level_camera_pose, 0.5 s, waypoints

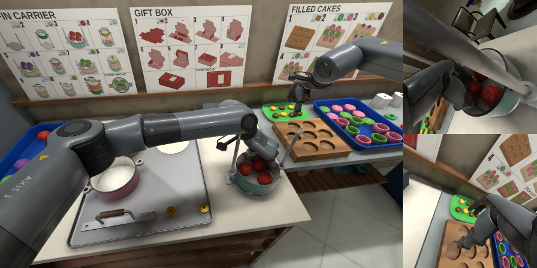R 345 362 538, 0 100 0, 24 0 97, 76, tips 17 0 124, 28 93 125, 6 93 124, -13 40 67. L 202 472 356, 17 97 18, -87 6 49, 23, tips 17 -19 123, 26 -73 125, 6 -44 68, -13 -41 60. Base. Head -7 43. Camera 513, 0 69 73, 100 0 0
R586591384500600500524500597076t500500500i500500500m500500500r500500500 L550618339517597518413506549023t500500500i500500500m500500500r500500500 B500500500 E500500

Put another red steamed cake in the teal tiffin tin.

Rt499501500r500500501 L550619339517597519413506549008t501496500i500503499m500500501r500500501
